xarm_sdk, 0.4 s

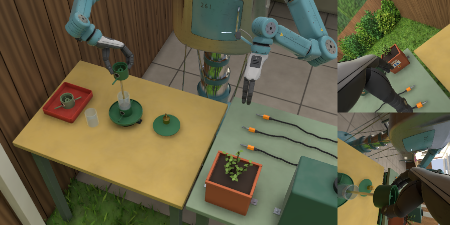R 438 -301 1051, 42 37 -83, -66 75 0, 50, tips 14 12 124, 21 78 125, 4 77 125. L 438 181 1063, 0 0 -100, -100 0 0, 96, tips 15 12 123, 21 -106 124, 4 -106 125. Base. Camera 1487 203 2137, -62 -19 -76, -27 96 -2
right.set_servo_cartesian([437.8, -301.3, 1050.5, 180.0, 33.9, -138.9])
right.set_gripper_position(446)
right.move_thumb(13.9, 12.3, 124.4)
right.move_index(20.9, 78.1, 125.5)
right.move_middle(4.2, 77.4, 125.4)
left.set_servo_cartesian([438.3, 181.5, 1062.8, 180.0, 0.0, -90.0])
left.set_gripper_position(850)
left.move_thumb(15.2, 12.0, 123.1)
left.move_index(21.2, -105.7, 124.2)
left.move_middle(4.1, -106.2, 125.3)
base.move(0.0, 0.0, 0.0)

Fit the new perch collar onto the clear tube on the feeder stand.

right.set_servo_cartesian([439.2, -305.2, 1040.9, 178.4, 34.3, -139.8])
right.set_gripper_position(318)
right.move_thumb(14.9, 35.2, 120.5)
right.move_index(20.3, 63.6, 123.3)
right.move_middle(4.0, 68.9, 123.5)
left.set_servo_cartesian([438.3, 181.6, 1062.6, 179.9, 0.0, -90.0])
base.move(0.0, 0.1, 0.0)
